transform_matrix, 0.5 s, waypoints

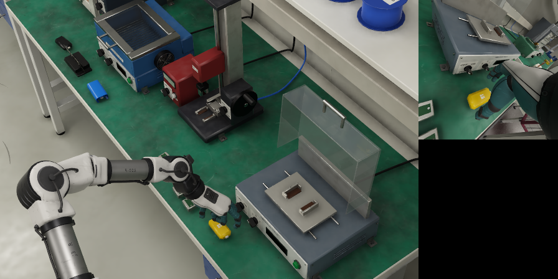R 558 -579 55, 0 0 -100, -78 -62 0, 88, tips 15 -5 124, 24 98 125, 6 98 125, -10 40 66. Camera -471 16 1701, 59 -33 -74, -56 -83 -7
matrix: 0.620 -0.784 0.001 0.558 -0.784 -0.620 0.000 -0.579 0.001 -0.001 -1.000 0.055; gripper: 0.088; thumb: 0.015 -0.005 0.124; index: 0.024 0.098 0.125; middle: 0.006 0.098 0.125; ring: -0.010 0.040 0.066

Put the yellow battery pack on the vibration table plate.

matrix: 0.931 -0.365 -0.003 0.558 -0.365 -0.931 0.002 -0.578 -0.003 -0.001 -1.000 0.059; gripper: 0.080; thumb: 0.015 0.001 0.124; index: 0.024 0.091 0.125; middle: 0.006 0.092 0.125
